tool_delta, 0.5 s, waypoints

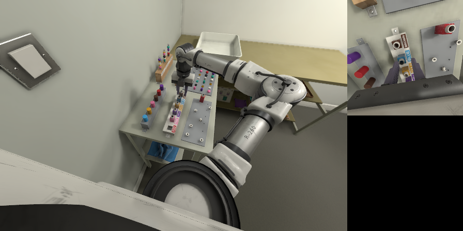R 48 453 513, 0 100 0, 96 0 -30, 32. Camera 543, 0 79 61, 100 0 0

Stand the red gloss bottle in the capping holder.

R552617493499500520500
